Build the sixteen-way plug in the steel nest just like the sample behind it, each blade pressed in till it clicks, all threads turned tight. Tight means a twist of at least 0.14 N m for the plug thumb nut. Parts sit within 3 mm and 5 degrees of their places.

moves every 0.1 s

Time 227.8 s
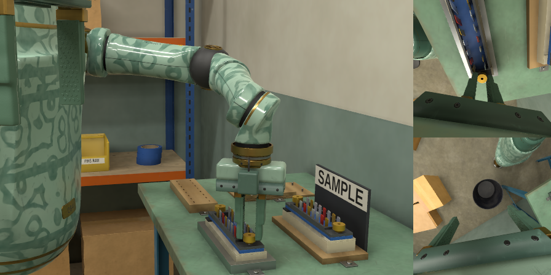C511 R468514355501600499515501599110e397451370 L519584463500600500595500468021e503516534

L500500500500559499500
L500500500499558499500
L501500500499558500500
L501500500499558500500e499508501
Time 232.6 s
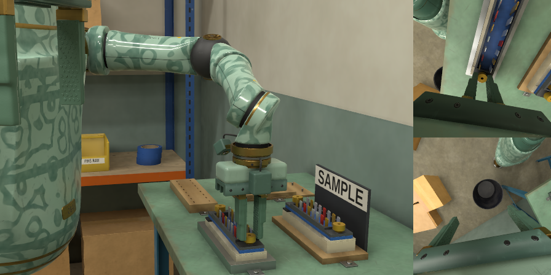C511 R468514354501600499515501599110e397451370 L519584463500600500597500523020e503509532

L500500501500558500500e499511503
L500500500500559500500
L500500500500559499500
L500500500499559499500
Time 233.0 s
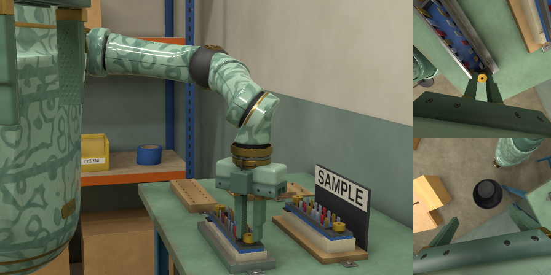C511 R468514354501600499515501599110e397451370 L519584463500600500579500439020e503515533

L500500500499558500500
L500500500499559500500
L500500500499559499500
L501500500499559499500
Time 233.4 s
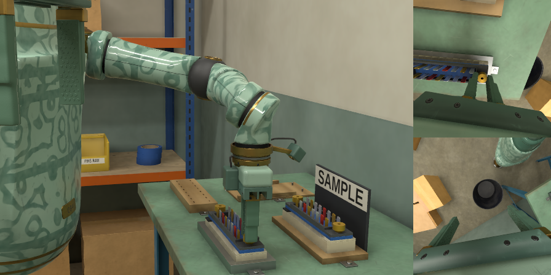C511 R468514355501600499515501599110e397451370 L519584463500600500502500400020e502521534

L501500500500559500500
L501500500500558500500
L500500500499559499500e499508501
L500500500499559499500
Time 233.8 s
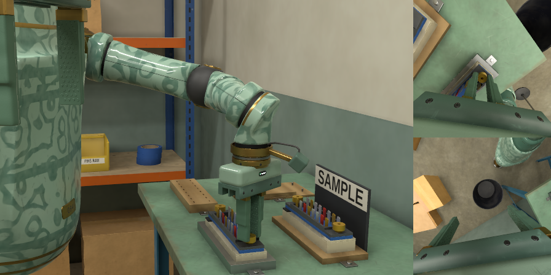C511 R468514355501600499515501599110e397451370 L519584464500600500424500435020e501525534

L500500500499558500500
L500500499499559500500
L500500499499556500510
L500500499500534500500
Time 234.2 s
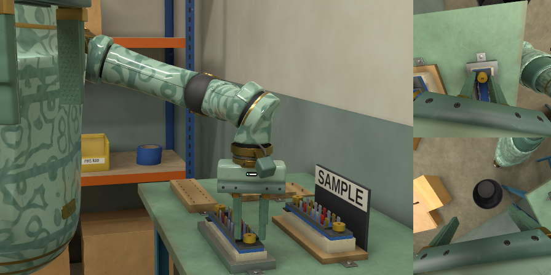C511 R468514355501600499515501599110e397451370 L519584464500600500400500506030e500530534

L500500500500512500500
hold
L499499500500495500500
L499493500500474500500
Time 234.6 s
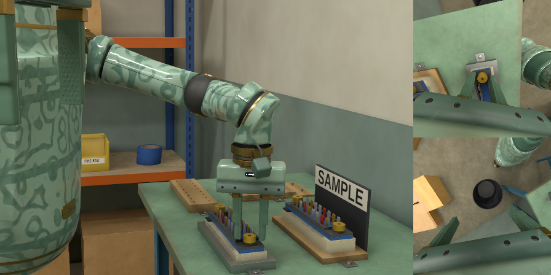C511 R468514355501600499515501599110e397451370 L519584463500600500401500514030e500530534

L499488500500453500500
L500490500500445500500
L500496501500444500500
L500499501500445500500
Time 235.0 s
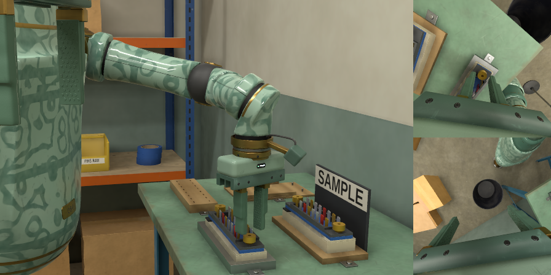C511 R468514354501600499515501599110e397451370 L519581463500600500419500441030e502524534

L499500500500445501500
L499500500500444501500
L500499500500444500500
L500499500500445500500
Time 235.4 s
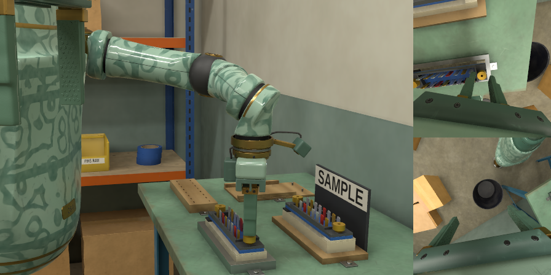C511 R468514354501600499515501599110e397451370 L519581463500600500501500400030e503519534

L500499500500445500500
L499499501501445500500
L499499501500445501500
L499499500500445501500
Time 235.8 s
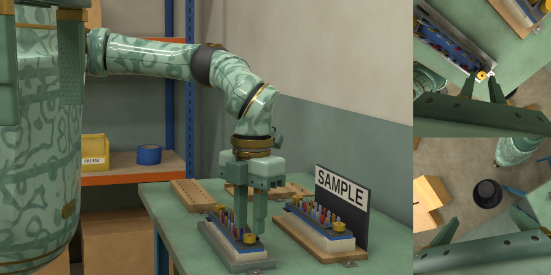C511 R468514354501600499515501599110e397451370 L519581463500600499575500434030e503514534

L500500500500445500500e501484496
L500499500500445500500
L499499500500444501500
L499499500500445501500
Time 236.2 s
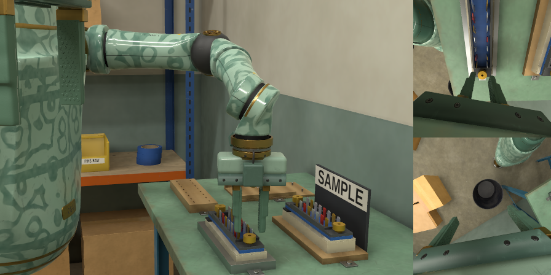C511 R468514355501600499515501599110e397451370 L519581463500600499599500512030e503507533

L500501501501447500500
L500506501501456500500
L500511500500469500500
L500508500499484500500
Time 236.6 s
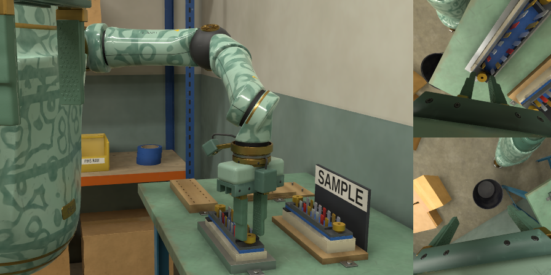C511 R468514354501600499515501599110e397451370 L519583463500600500579500562030e503504531

L500503500500495500500
L499500500500499500500
hold
hold
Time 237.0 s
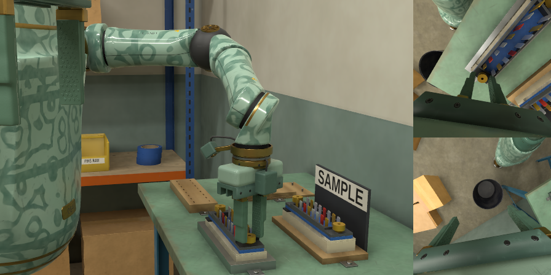C511 R468514354501600499515501599110e397451370 L519584463500600500575500566030e503505531

L500499501500500500470
hold
hold
hold
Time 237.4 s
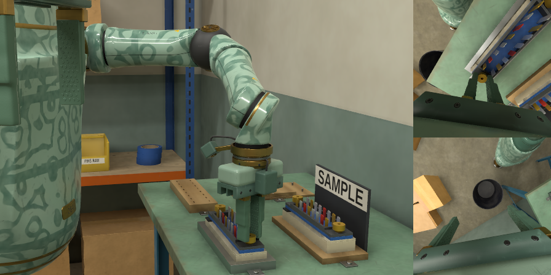C511 R468514354501600499515501599110e397451370 L519584463500600500575500566020e503505531

L500500500500505500500
L500500500500525500500
L500500500500547500500e500509503
L500500500500557500500
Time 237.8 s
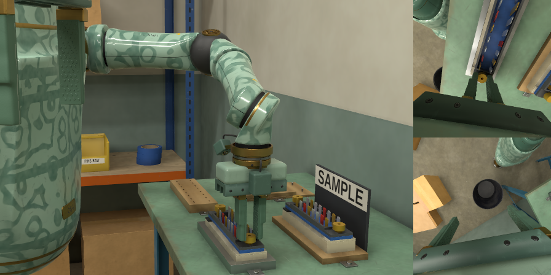C511 R468514354501600499515501599110e397451370 L519584463500600500594500534020e503507531

L500500500499559500500
L500500500499559500500
L500500500500558500500
L500500500500558499500
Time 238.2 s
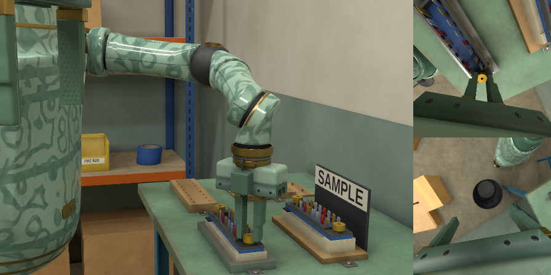C511 R468514355501600499515501599110e397451370 L519584463500600500579500439020e503514533

L500500500499559499500
L500500500499559500500e499510503
L500500500499559500500
L500500500499559500500
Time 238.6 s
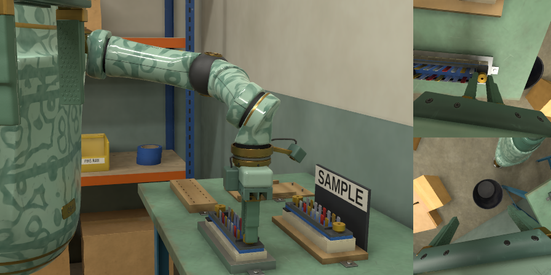C511 R468514354501600499515501599110e397451370 L519584463500600500502500400020e503519534

L500500500499558499500
L500500500499558499500
L500500500499559500500
L500500500500560500500
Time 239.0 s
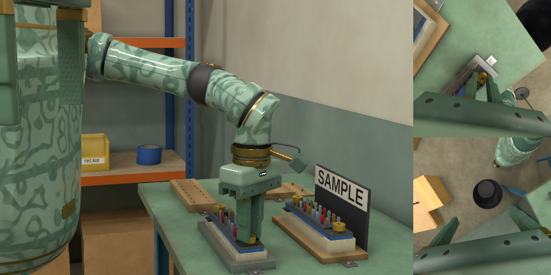C511 R468514354501600499515501599110e397451370 L519584463500600500424500435020e501524534

L500500500500559499500
L500500500499559500500
L500500500499555500510
L500500500500534500500
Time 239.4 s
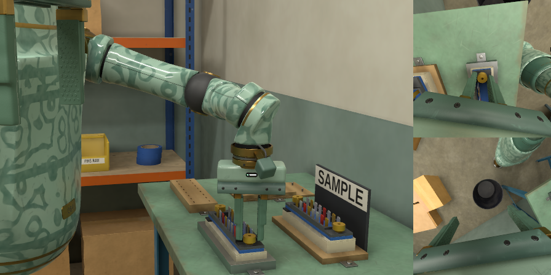C511 R468514355501600499515501599110e397451370 L519584463500600500401500512030e500529534

L500500500500512500500
hold
L499498500500496500500
L499493500500475500500
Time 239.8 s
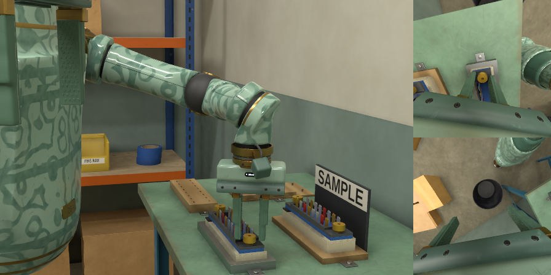C511 R468514355501600499515501599110e397451370 L519584463500600500401500514030e500529534

L499488500500453500500e506480502
L500490500500444500500
L500496501500444500500
L500499501500444501500
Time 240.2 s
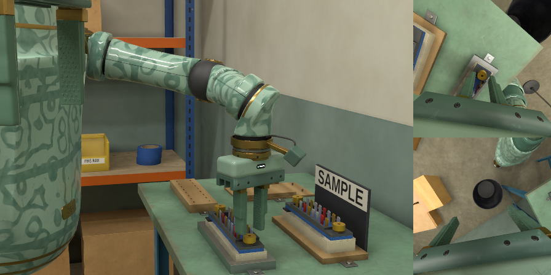C511 R468514354501600499515501599110e397451370 L519581463500600500426500433030e502522535

L500499500500445500500
L500499500500445500500
L499499500500444500500
L499500501500445501500
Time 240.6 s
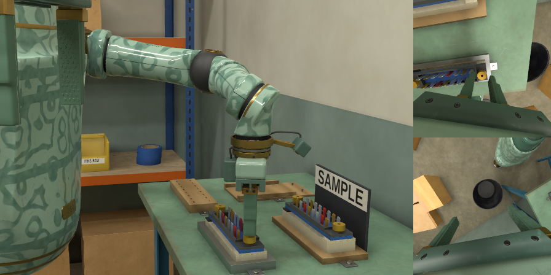C511 R468514354501600499515501599110e397451370 L519581463500600500501500400030e503517534

L500500500500445501500
L500499500501445500500
L499499500501445500500
L499499500500445500500
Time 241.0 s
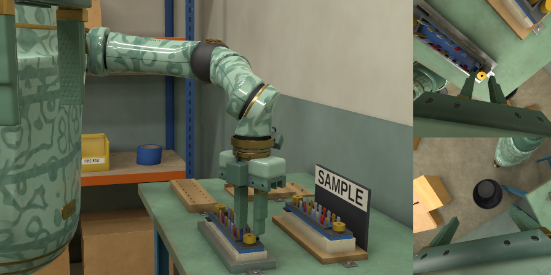C511 R468514354501600499515501599110e397451370 L519581463500600500575500434030e503512533

L499499500500445500500
L500499501500445501500e500484496
L500500501500445501500
L500500500500445500500
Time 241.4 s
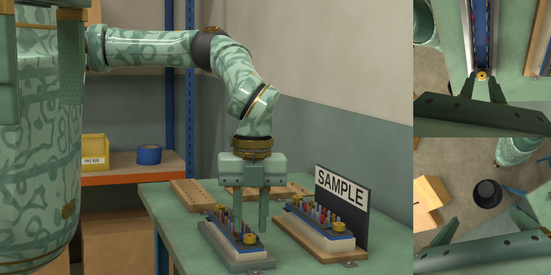C511 R468514354501600499515501599110e397451370 L519581463500600500599500512030e503505532

L499500500500447500500
L500505500500457500500
L500511500500469501500
L500509501500483501500
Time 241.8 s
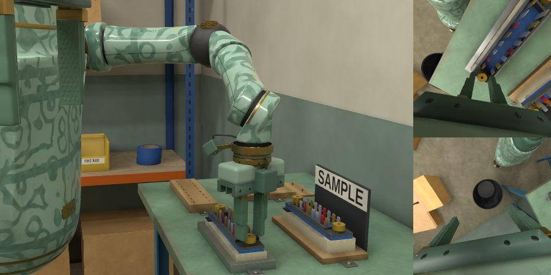C511 R468514354501600499515501599110e397451370 L519584463500600500577501564030e503503530

hold
hold
L499499500
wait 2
L500500500500500500470
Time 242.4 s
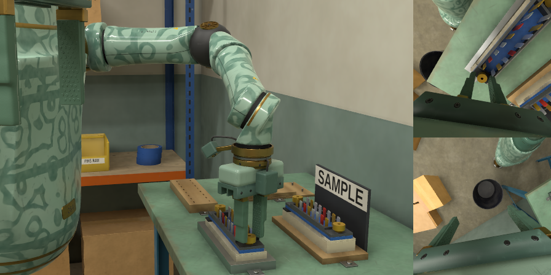C511 R468514354501600499515501599110e397451370 L519584463500600500576501565030e503503530

hold
hold
L500499501
L499499501500513499500
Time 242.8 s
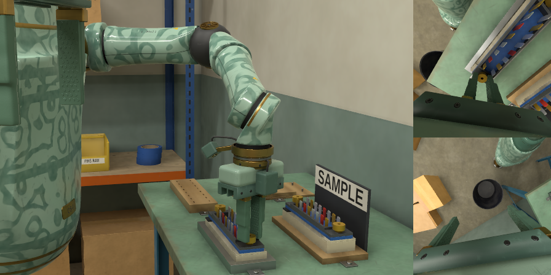C511 R468514354501600499515501599110e397451370 L519584463499600500576501566020e503503530

L499499501500537499500
L499499500500553500500e501512502
L500499500500559500500
L500499500499559500500
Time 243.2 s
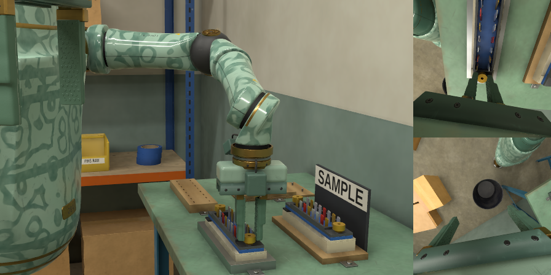C511 R468514355501600499515501599110e397451370 L519584463500600500600500501020e503508532

L500499500499559500500
L500500500500559499500e499511503
L500500500500559499500
L500499500499558500500
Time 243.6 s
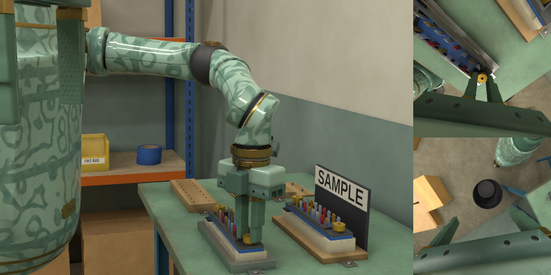C511 R468514355501600499515501599110e397451370 L519584463500600500572500431020e503514533

L500499500499559500500
L500500500499559499500
L500500500499559499500
L501499500499559500500e499509501
